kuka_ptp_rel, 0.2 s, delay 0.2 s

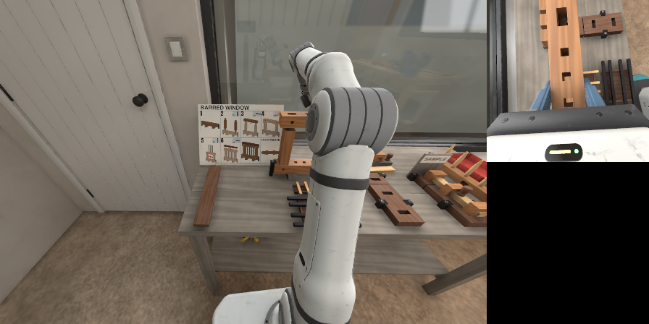R joints 11 20 70 -31 88 -94, 578 -213 1051, -6 -51 -86, -99 11 0, 50. Torso joints 269. Base. Camera 10 142 1312, 78 -8 -62, -10 -100 0

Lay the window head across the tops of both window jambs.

PTP_REL {A1 -0.07, A2 0.03, A3 0.68, A4 -0.02, A5 -0.57, A6 0.42}
GRIP(36.7)
